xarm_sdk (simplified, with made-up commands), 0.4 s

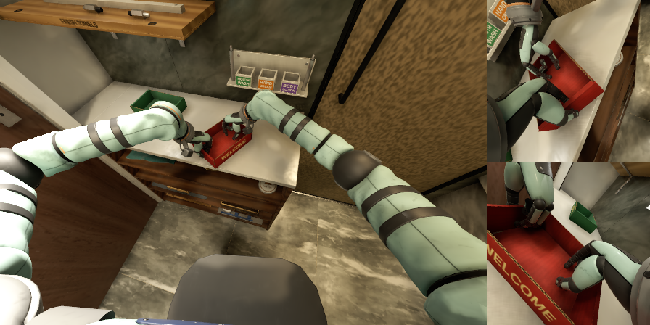R 597 89 815, -10 16 -98, 51 85 8, 12, tips 13 22 104, 13 57 106, 5 37 63. L 498 170 822, -15 11 -98, -79 59 19, 0, tips 13 -33 103, 14 -45 102, 5 -40 59. Base. Camera 177 6 1283, 54 4 -84, 6 -100 -1
right.set_servo_cartesian([597.4, 88.8, 815.1, 175.2, -9.6, 149.8])
right.set_gripper_position(129)
right.move_thumb(12.7, 22.0, 103.9)
right.move_index(12.7, 56.6, 105.6)
right.move_middle(5.1, 37.0, 62.8)
left.set_servo_cartesian([498.4, 169.9, 821.7, 169.1, -0.1, -126.7])
left.set_gripper_position(0)
left.move_thumb(13.0, -32.5, 103.1)
left.move_index(14.1, -45.4, 102.4)
left.move_middle(5.1, -39.8, 59.1)
base.move(0.0, 0.0, 0.0)

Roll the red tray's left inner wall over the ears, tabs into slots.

right.set_servo_cartesian([596.8, 87.5, 806.8, 175.1, -9.7, 149.8])
right.set_gripper_position(235)
right.move_thumb(10.7, 12.0, 105.9)
right.move_index(12.6, 56.7, 105.6)
right.move_middle(5.1, 37.0, 63.1)
left.set_servo_cartesian([499.0, 170.3, 822.8, 171.5, -0.1, -126.7])
left.move_thumb(17.1, -59.9, 88.2)
left.move_index(17.3, -29.6, 94.8)
left.move_middle(5.0, -40.8, 57.3)
base.move(0.1, -0.2, 0.0)
